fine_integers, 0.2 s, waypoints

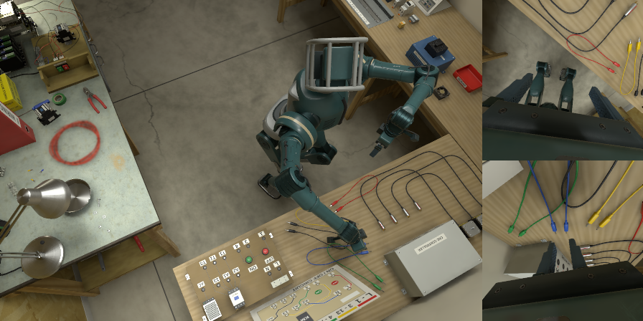R 521 -364 103, 40 29 -87, -81 56 -18, 26. L 352 -14 249, 0 0 -100, 0 -100 0, 110. Base. Camera 291 -876 1532, -24 31 -92, 77 63 1
52101,-36426,10324,-12749,22950,882,2562,35198,-1428,24924,-31414,-9,-9,11000,0,0,0

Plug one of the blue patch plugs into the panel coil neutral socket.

54865,-36698,7485,-9776,23778,1795,2562,35200,-1433,24921,-31415,-9,6,11000,-5,32,-1
